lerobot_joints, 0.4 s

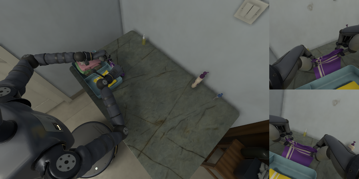R joints 43 9 -56 98 -13 -69 76, 634 53 130, 53 30 -80, 85 -16 50, 0, tips 15 37 125, 17 52 126, 6 45 62, -10 43 56, -22 42 51. L joints 62 53 -73 99 34 -20 62, 654 157 130, 38 -47 -80, -85 17 -50, 0, tips 15 -38 126, 16 -54 126, 6 -45 63, -10 -43 56, -22 -42 51. Torso joints 602. Base. Camera 298 -391 876, 33 29 -90, 63 -78 -2
{"right_j1.pos": 43.4, "right_j2.pos": 8.8, "right_j3.pos": -55.8, "right_j4.pos": 97.7, "right_j5.pos": -13.3, "right_j6.pos": -68.8, "right_j7.pos": 75.9, "right_grip.pos": 0, "right_thumb_x.pos": 15.1, "right_thumb_y.pos": 36.6, "right_thumb_z.pos": 125.2, "right_index_x.pos": 16.7, "right_index_y.pos": 51.8, "right_index_z.pos": 125.8, "right_middle_x.pos": 6.3, "right_middle_y.pos": 45.1, "right_middle_z.pos": 62.5, "right_ring_x.pos": -9.8, "right_ring_y.pos": 42.8, "right_ring_z.pos": 55.7, "right_little_x.pos": -21.9, "right_little_y.pos": 41.6, "right_little_z.pos": 50.9, "left_j1.pos": 61.5, "left_j2.pos": 53.2, "left_j3.pos": -73.3, "left_j4.pos": 98.6, "left_j5.pos": 34.3, "left_j6.pos": -20.2, "left_j7.pos": 62.1, "left_grip.pos": 0, "left_thumb_x.pos": 15.0, "left_thumb_y.pos": -38.2, "left_thumb_z.pos": 125.7, "left_index_x.pos": 16.5, "left_index_y.pos": -53.8, "left_index_z.pos": 126.3, "left_middle_x.pos": 6.4, "left_middle_y.pos": -45.0, "left_middle_z.pos": 62.8, "left_ring_x.pos": -9.8, "left_ring_y.pos": -42.6, "left_ring_z.pos": 55.8, "left_little_x.pos": -22.0, "left_little_y.pos": -41.9, "left_little_z.pos": 50.9, "t1.pos": 601.9, "forward.pos": 0.0, "left.pos": 0.0, "turn_left.pos": 0.0}

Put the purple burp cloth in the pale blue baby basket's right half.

{"right_j1.pos": 39.3, "right_j2.pos": 9.2, "right_j3.pos": -58.0, "right_j4.pos": 102.6, "right_j5.pos": -19.2, "right_j6.pos": -70.8, "right_j7.pos": 77.4, "right_grip.pos": 0, "right_thumb_x.pos": 17.2, "right_thumb_y.pos": 58.0, "right_thumb_z.pos": 117.5, "right_index_x.pos": 20.6, "right_index_y.pos": 31.3, "right_index_z.pos": 116.4, "right_middle_x.pos": 6.3, "right_middle_y.pos": 45.1, "right_middle_z.pos": 62.4, "right_ring_x.pos": -10.7, "right_ring_y.pos": 42.5, "right_ring_z.pos": 55.9, "right_little_x.pos": -21.6, "right_little_y.pos": 41.7, "right_little_z.pos": 51.0, "left_j1.pos": 51.9, "left_j2.pos": 56.5, "left_j3.pos": -66.0, "left_j4.pos": 105.2, "left_j5.pos": 24.8, "left_j6.pos": -20.6, "left_j7.pos": 66.7, "left_grip.pos": 0, "left_thumb_x.pos": 16.9, "left_thumb_y.pos": -60.8, "left_thumb_z.pos": 117.1, "left_index_x.pos": 20.1, "left_index_y.pos": -32.3, "left_index_z.pos": 117.3, "left_middle_x.pos": 6.4, "left_middle_y.pos": -45.0, "left_middle_z.pos": 62.7, "left_ring_x.pos": -9.9, "left_ring_y.pos": -42.0, "left_ring_z.pos": 56.0, "left_little_x.pos": -21.7, "left_little_y.pos": -41.9, "left_little_z.pos": 50.9, "t1.pos": 601.9, "forward.pos": 0.0, "left.pos": 0.0, "turn_left.pos": 0.0}
